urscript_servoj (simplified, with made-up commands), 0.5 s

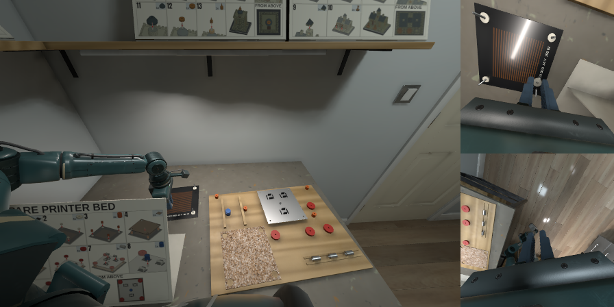R joints 106 103 -90 120 -86 105 -132, 285 -468 283, 0 -1 -100, -50 -86 1, 12. L joints 85 73 -111 104 82 -65 152, 396 388 71, 0 0 -100, -88 -48 0, 16. Torso joints 448. Base. Camera 112 29 593, 77 27 -58, 33 -94 0
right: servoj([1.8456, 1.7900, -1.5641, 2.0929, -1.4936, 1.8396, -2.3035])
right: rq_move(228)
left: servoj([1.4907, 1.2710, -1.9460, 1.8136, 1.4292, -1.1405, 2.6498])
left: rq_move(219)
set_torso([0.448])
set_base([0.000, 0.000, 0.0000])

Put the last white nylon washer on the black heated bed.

left: servoj([1.4486, 1.4053, -1.9534, 1.8332, 1.4068, -1.0994, 2.7063])
left: rq_move(234)
